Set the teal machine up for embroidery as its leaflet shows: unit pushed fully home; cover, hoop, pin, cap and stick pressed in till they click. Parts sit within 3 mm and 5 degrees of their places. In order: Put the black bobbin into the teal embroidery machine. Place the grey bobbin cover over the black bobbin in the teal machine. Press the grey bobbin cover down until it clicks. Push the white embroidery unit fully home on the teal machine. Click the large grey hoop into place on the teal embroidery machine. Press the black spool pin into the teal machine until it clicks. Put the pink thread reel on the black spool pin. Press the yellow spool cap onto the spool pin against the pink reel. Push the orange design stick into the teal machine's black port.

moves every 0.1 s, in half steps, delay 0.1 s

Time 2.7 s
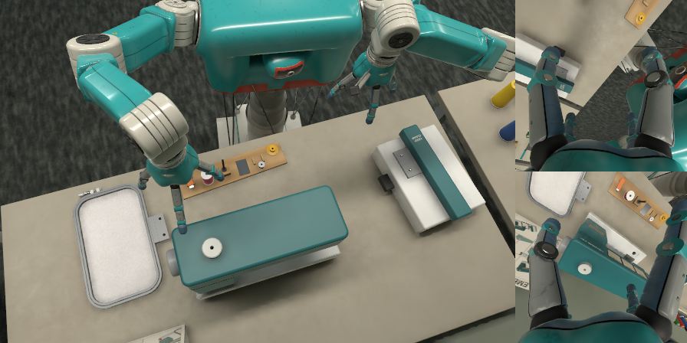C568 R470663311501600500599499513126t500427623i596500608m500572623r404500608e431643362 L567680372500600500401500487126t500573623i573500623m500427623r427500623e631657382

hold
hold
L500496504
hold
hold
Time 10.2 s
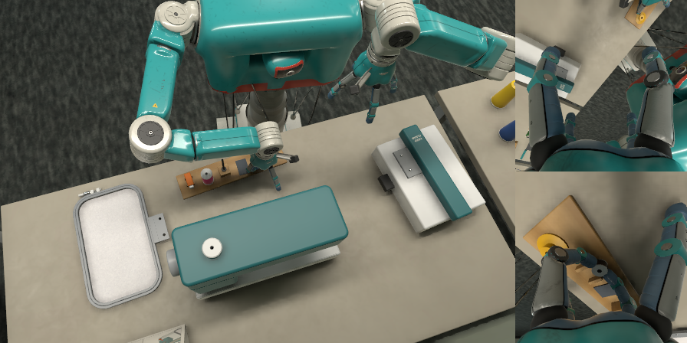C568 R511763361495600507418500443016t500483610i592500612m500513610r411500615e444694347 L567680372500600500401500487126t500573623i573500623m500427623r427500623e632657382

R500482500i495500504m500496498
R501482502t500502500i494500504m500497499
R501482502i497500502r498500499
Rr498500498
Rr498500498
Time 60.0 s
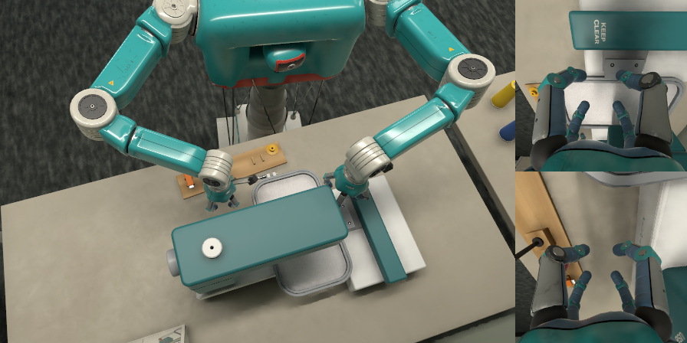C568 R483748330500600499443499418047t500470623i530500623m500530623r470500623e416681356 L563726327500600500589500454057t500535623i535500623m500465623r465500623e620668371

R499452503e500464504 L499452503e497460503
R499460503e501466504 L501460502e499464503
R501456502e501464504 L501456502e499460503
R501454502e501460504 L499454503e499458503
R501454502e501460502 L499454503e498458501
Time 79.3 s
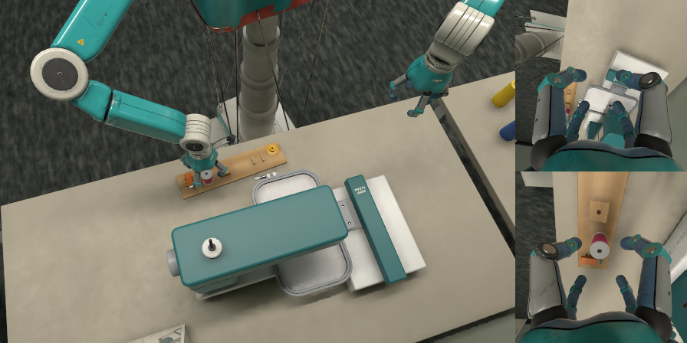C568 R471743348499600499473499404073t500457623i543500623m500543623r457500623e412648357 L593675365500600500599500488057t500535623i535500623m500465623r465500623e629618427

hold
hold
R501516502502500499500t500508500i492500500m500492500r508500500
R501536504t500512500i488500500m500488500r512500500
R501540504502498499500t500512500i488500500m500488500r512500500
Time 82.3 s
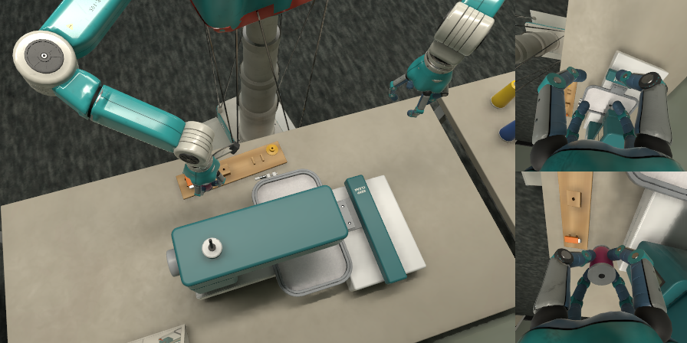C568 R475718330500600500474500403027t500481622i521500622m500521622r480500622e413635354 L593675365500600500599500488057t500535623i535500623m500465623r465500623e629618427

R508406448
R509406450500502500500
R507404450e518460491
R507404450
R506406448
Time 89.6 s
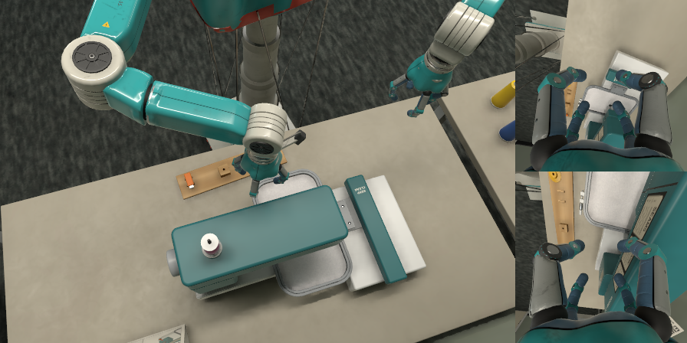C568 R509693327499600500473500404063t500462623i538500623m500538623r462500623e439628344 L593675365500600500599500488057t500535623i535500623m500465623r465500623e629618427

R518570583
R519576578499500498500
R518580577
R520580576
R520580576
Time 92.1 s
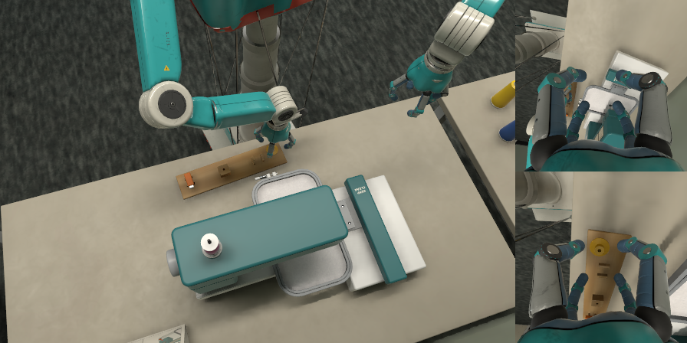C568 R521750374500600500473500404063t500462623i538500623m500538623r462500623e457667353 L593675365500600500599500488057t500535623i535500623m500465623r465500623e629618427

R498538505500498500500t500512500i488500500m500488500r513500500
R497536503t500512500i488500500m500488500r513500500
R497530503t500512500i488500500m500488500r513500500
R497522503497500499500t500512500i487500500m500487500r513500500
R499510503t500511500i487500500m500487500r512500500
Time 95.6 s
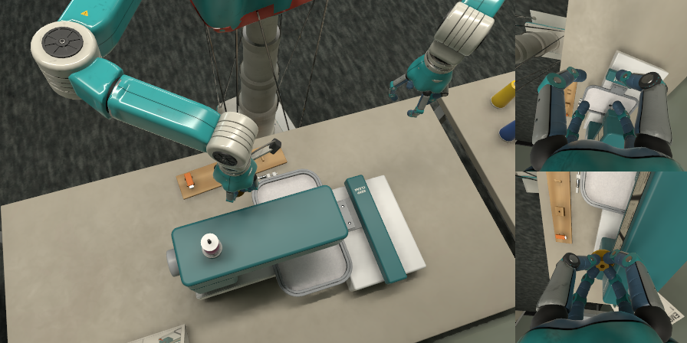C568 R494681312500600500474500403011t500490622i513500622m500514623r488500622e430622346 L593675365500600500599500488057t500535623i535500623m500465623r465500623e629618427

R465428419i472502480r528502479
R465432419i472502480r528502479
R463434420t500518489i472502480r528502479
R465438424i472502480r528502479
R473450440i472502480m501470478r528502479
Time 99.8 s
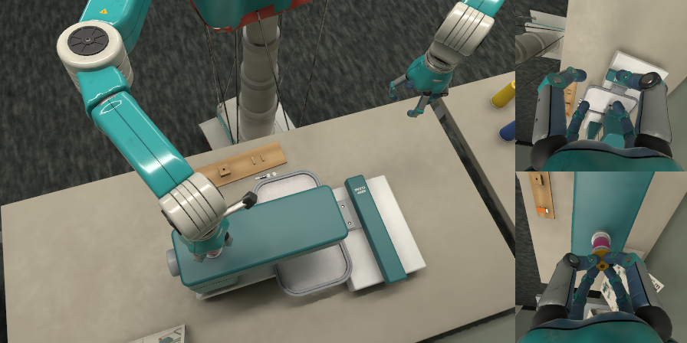C568 R484671284500600500474500403011t500490622i513500622m500514623r488500622e441620344 L593675365500600500599500488057t500535623i535500623m500465623r465500623e629618427

R499510503i472504480m501469476r528504479
R499510503i472504480m501469476r528504479
R499512503i472504480m501469476r528504479
R499514503i472504480m501469477r528504480
R499518503i472504480m501469477r528504480
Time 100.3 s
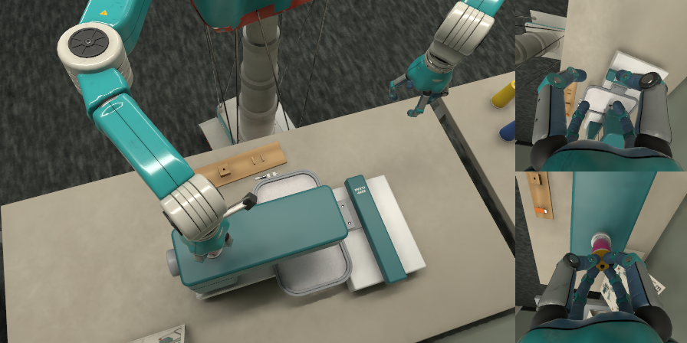C568 R484673285500600499474499403011t500490622i513500622m500514622r488500622e441621344 L593675365500600500599500488057t500535623i535500623m500465623r465500623e629618427

R498522501i472504480m501469477r528504480
Ri472504480m501469477r528504480
R498522501t500518487m500471479r529500479
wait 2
R498510501t500510494i484500491m500484491r516500491
R498500501t500500501i499500500m500499500r501500500
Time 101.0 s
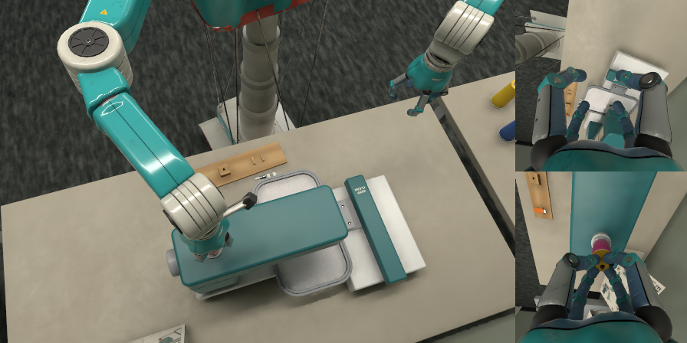C568 R484674285500600499474499403011t500490621i513500622m500514622r489500622e441621344 L593675365500600500599500488057t500535623i535500623m500465623r465500623e629618427

R498498501t500498500i501500500m500501500r499500500
R498496501t500498500i502500500m500502500r498500500
R499478503t500497500i503500500m500503500r497500500
R498458505t500492500i508500500m500508500r491500500
R487454516500492500500t500483500i517500500m500516500r483500500
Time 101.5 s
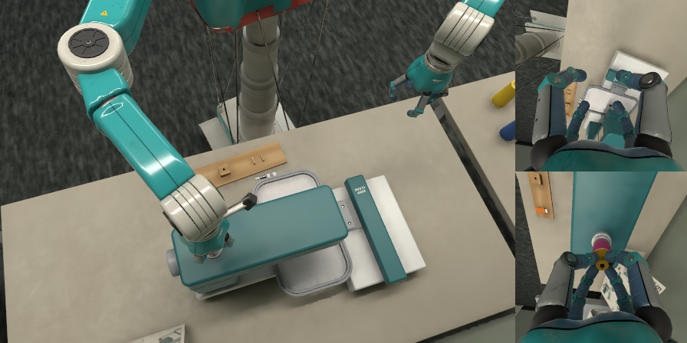C568 R484671285500600500474500403019t500486622i516500623m500517623r485500623e441619344 L593675365500600500599500488057t500535623i535500623m500465623r465500623e629618427

R474466533497482499500t500476500i523500500m500522500r476500500
R461500549497474499500t500476500i523500500m500522500r476500500
R452532559497468499500t500484500r483500500e413498529
R452550565497466499500
R456556566497464499500m500504500
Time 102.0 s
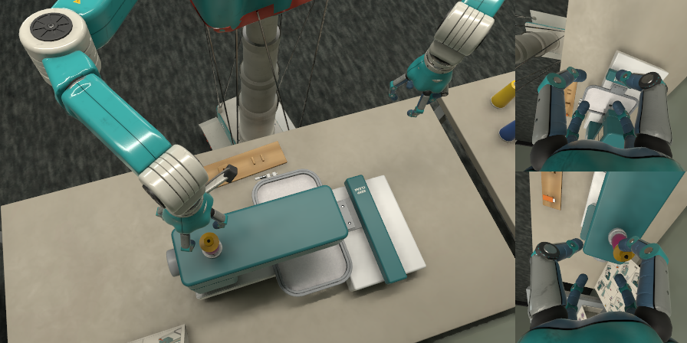C568 R475671295501600497495497400073t500456623i543500623m500543623r457500623e421617350 L593675365500600500599500488057t500535623i535500623m500465623r465500623e629618427

R465560565498464501500
R468564563498466501500
R475570565498466501500
R481574563496464501500
R484576564496464501500
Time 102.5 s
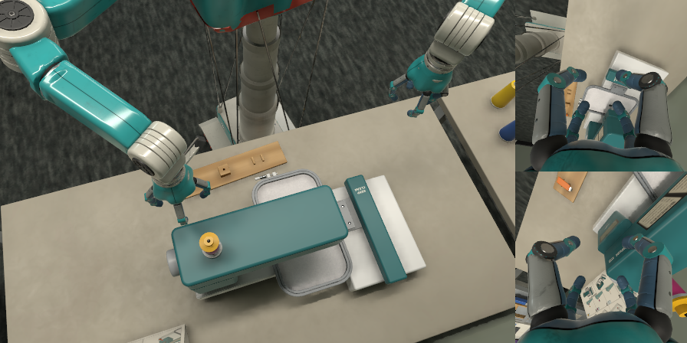C568 R466687310501600495524495403077t500455623i545500623m500545623r455500623e409620357 L593675365500600500599500488057t500535623i535500623m500465623r465500623e629618427

R484574564497464499500
R482576565497464499500
R484576564496466501500
R485576563496466501500
R485576563496464501500
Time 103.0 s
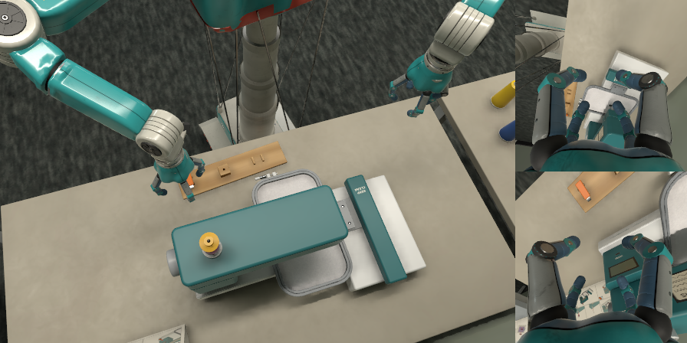C568 R461710328503600492557491419077t500455623i545500623m500545623r455500623e401626362 L593675365500600500599500488057t500535623i535500623m500465623r465500623e629618427

R484576564496464501500
R484576564494466502500e497526503
R484576564495466504500e499534503
R487576561497466503500
R486582559496468501500
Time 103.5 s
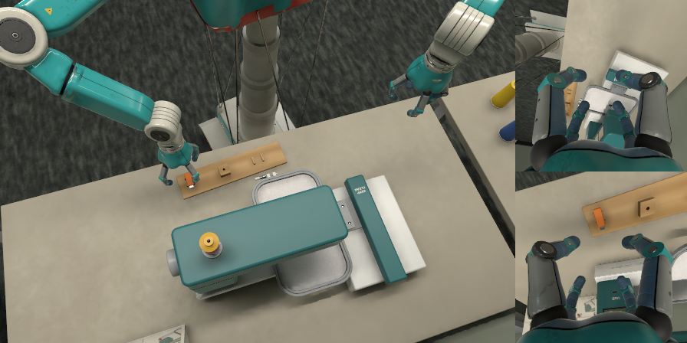C568 R457729343504599488579490439077t500455623i545500623m500545623r455500623e399632364 L593675365500600500599500488057t500535623i535500623m500465623r465500623e629618427

R486578548496472501500
R489566534496482501500
R496546519498490501500
R498524507
hold
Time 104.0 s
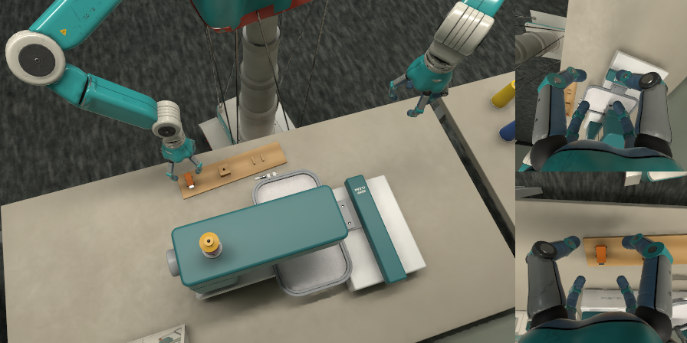C568 R455749354505599487590490458077t500455623i545500623m500545623r455500623e400645365 L593675365500600500599500488057t500535623i535500623m500465623r465500623e629618427

hold
hold
R500514500500498500500t500509500i491500500m500492500r509500500
R499532498t500512500i488500500m500488500r512500500
R499542496501496502500t500512500i488500500m500488500r512500500
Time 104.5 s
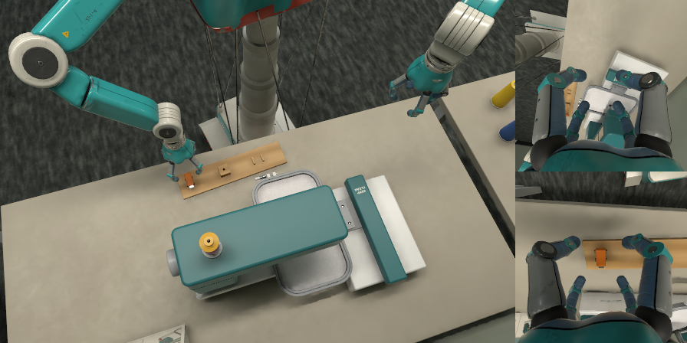C568 R455751354505599487590490459074t500457623i543500623m500544623r456500623e401646365 L593675365500600500599500488057t500535623i535500623m500465623r465500623e629618427

R501538497t500511500i488500500m500488500r512500500
R500530500t500511500i488500500m500488500r512500500
R498522501t500511500i489500500m500488500r512500500
R499512503t500511500i488500500m500488500r512500500
Rt500505500i495500500m500495499r505500500
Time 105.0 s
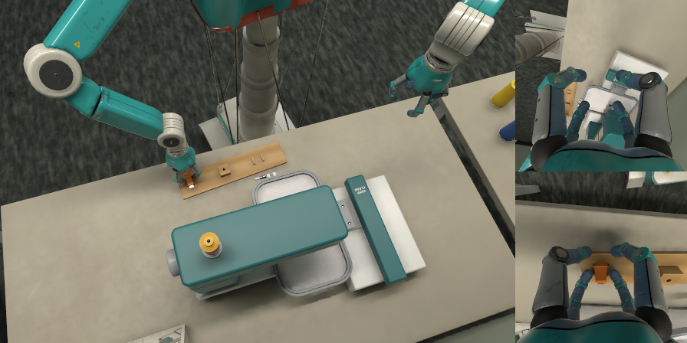C568 R455761353504599487591491460037t500476623i525500623m500526623r475500623e404653365 L593675365500600500599500488057t500535623i535500623m500465623r465500623e629618427

Rt500507497i488500495m500487495r512500495
Rt500515491i476500486m500474485r526500485
Rt500523484i467500474m500463472r537500472
Rt500519486i474500478m500464471r536500471
R500498500t500509494i482500486m500467476r533500476
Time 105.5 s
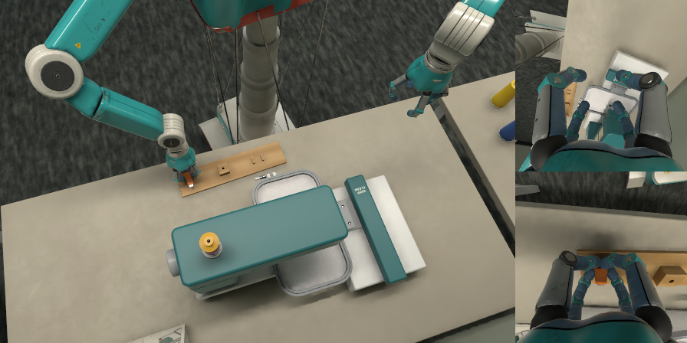C568 R455761353504599487591491460012t500493616i506500616m500518622r481500622e404654365 L593675365500600500599500488057t500535623i535500623m500465623r465500623e629618427

Rt500509494i480500484m500465473r535500473
Rt500509493
hold
hold
hold
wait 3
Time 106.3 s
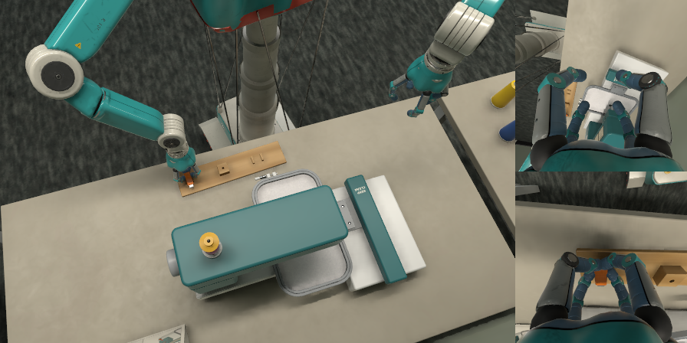C568 R455761353504599487591491460010t500495615i506500616m500518621r482500621e404654365 L593675365500600500599500488057t500535623i535500623m500465623r465500623e629618427

R500476500
R500452496
R511440468499502498500
R522440440500506500500
R531442422500506500500
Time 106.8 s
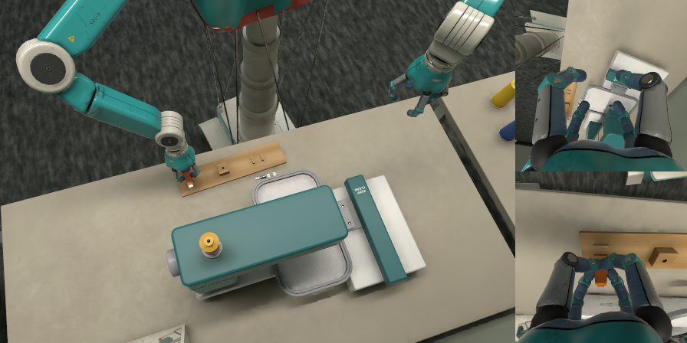C568 R457752348505599487591490459010t500495615i506500616m500518621r482500621e403648364 L593675365500600500599500488057t500535623i535500623m500465623r465500623e629618427

R532446415500506500500
R530450414500508500500
R528454417500508500500
R522470434
R517486453
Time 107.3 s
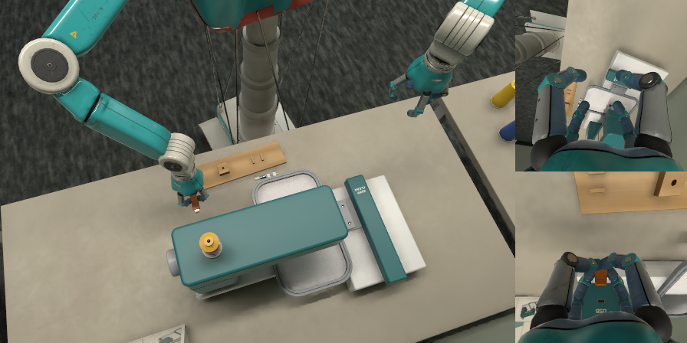C568 R465739326504599487588490453010t500495615i506500616m500518621r482500621e410641357 L593675365500600500599500488057t500535623i535500623m500465623r465500623e629618427

R506494476498500501500
R502496493
hold
hold
R501498491500502500500
R504498481503502501500
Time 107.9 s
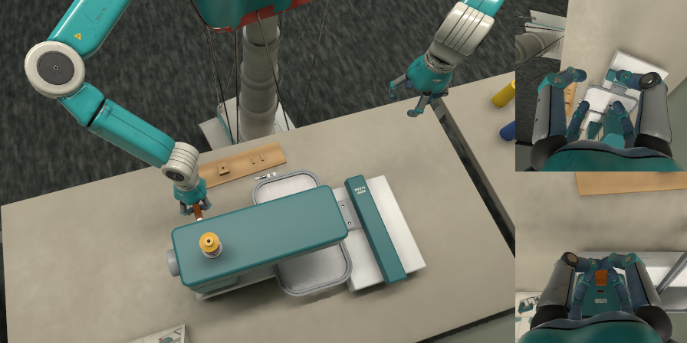C568 R467738322504599487588490453010t500495615i506500616m500518621r482500621e413641355 L593675365500600500599500488057t500535623i535500623m500465623r465500623e629618427

R507498478503502501500
R506496483
R503496486
R504498488
R502498489
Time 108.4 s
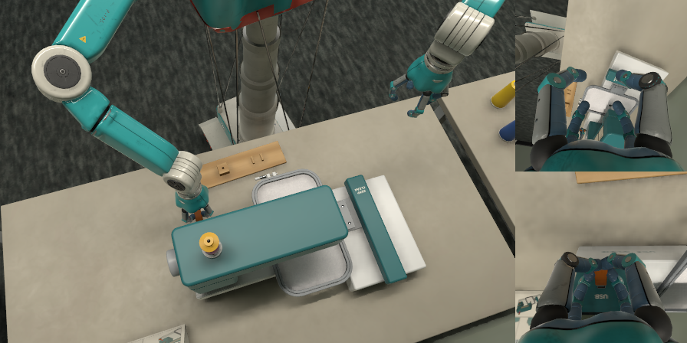C568 R468738317503599488587492452010t500495615i506500616m500518621r482500621e416642353 L593675365500600500599500488057t500535623i535500623m500465623r465500623e629618427

R502496489
R503496490
hold
Ri479500483
hold
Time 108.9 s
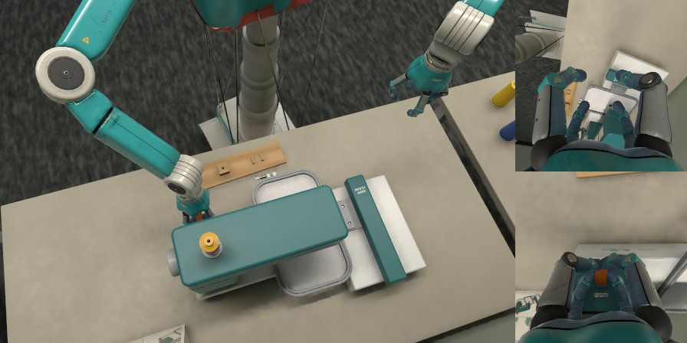C568 R469739315503599489587492452010t500495615i506500616m500518621r482500621e417643353 L593675365500600500599500488057t500535623i535500623m500465623r465500623e629618427

hold
R500496489e507492495
R503496486e515490490
R504496483e522484485
R504498483e524482485
R503496486
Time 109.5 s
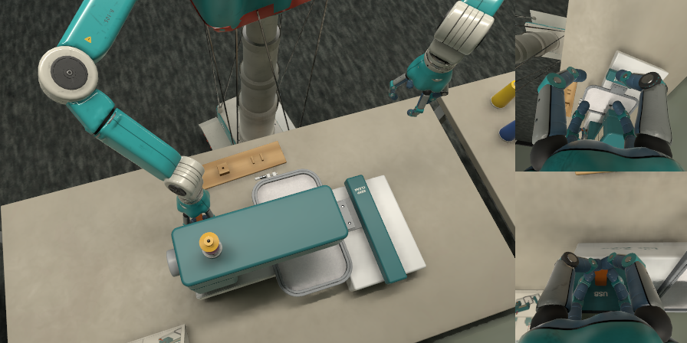C568 R469739314502599489587492452010t500495615i506500616m500518621r482500621e421640351 L593675365500600500599500488057t500535623i535500623m500465623r465500623e629618427

hold
hold
hold
R501496491
R500496496
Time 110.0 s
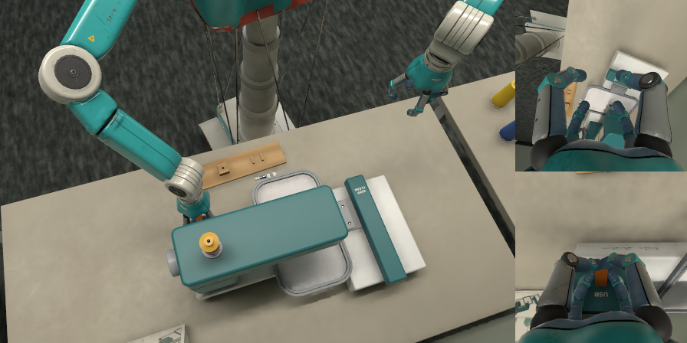C568 R469739314502599489588492452010t500495615i506500616m500518621r482500621e421639350 L593675365500600500599500488057t500535623i535500623m500465623r465500623e629618427

R498498501
R498498505
hold
R498498505
hold
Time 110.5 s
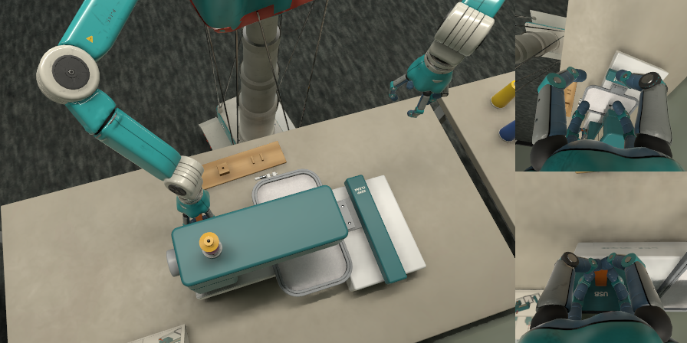C568 R469739314503599488587491452010t500495615i506500616m500518621r482500621e420639351 L593675365500600500599500488057t500535623i535500623m500465623r465500623e629618427

hold
Rt500505497i489500492m500480489r520500489
Rt500500501i499500500m500499500r501500500
Rt500499500i501500500m500501500r499500500
R498498505t500498500i503500501m500502500r498500500
Rt500498499i503500500m500502499r498500499
hold
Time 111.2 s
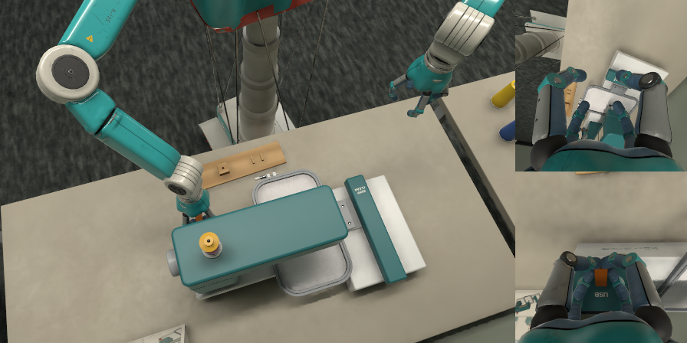C568 R469739315503599488587492452017t500492616i508500617m500521622r478500622e420639351 L593675365500600500599500488057t500535623i535500623m500465623r465500623e629618427

hold
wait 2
Rr502500500
R496494512
R492492531
R486488552
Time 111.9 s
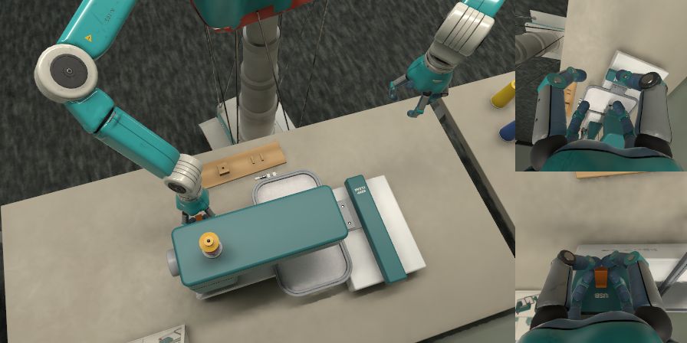C568 R468739316503599488587492452018t500491616i510500617m500522621r478500622e419639351 L593675365500600500599500488057t500535623i535500623m500465623r465500623e629618427

R480486572
R480486572t500494503i506500503m500500501r499500501
R485490557t500490505i510500504m500501501r498500501
R492492535t500489506i511500505m500502501r497500501
R495494515t500491504i509500504
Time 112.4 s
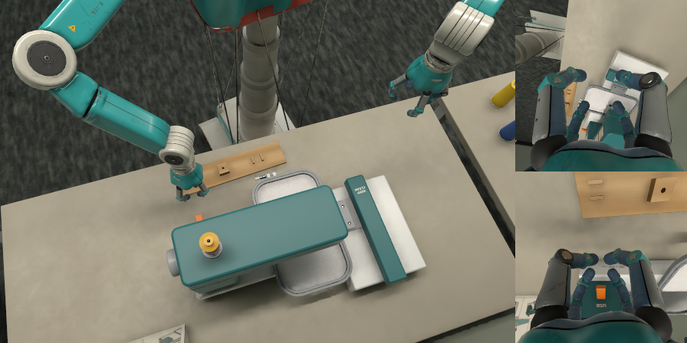C568 R464736332503599488587492452026t500484619i516500620m500523622r478500622e411635355 L593675365500600500599500488057t500535623i535500623m500465623r465500623e629618427

Rt500494503i506500503m500501501
Rm500501501
R501498502t500498501i502500501
hold
Ri501500500
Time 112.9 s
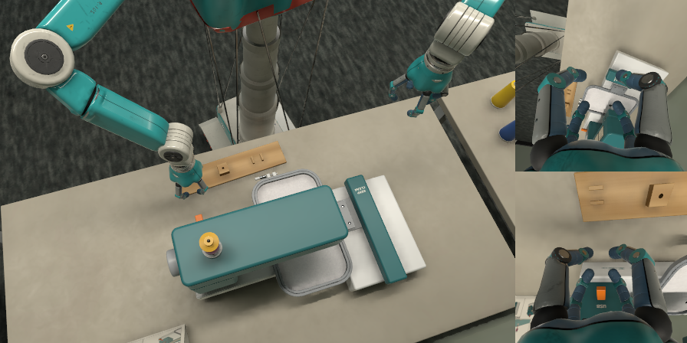C568 R463736333503599488587492452035t500476623i524500623m500525623r476500623e410634356 L593675365500600500599500488057t500535623i535500623m500465623r465500623e629618427

hold
hold
hold
hold
hold
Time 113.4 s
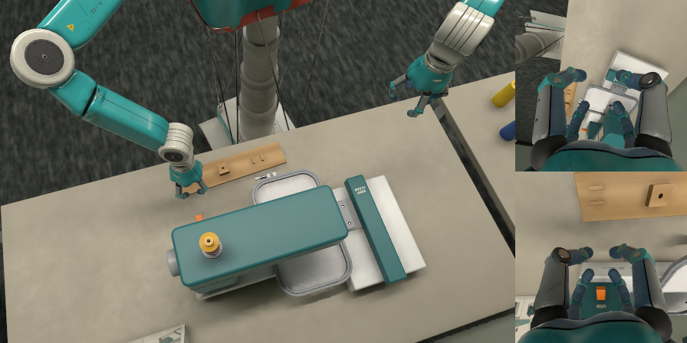C568 R463736333503599488587492452036t500476623i524500623m500525623r476500623e410634356 L593675365500600500599500488057t500535623i535500623m500465623r465500623e629618427

done
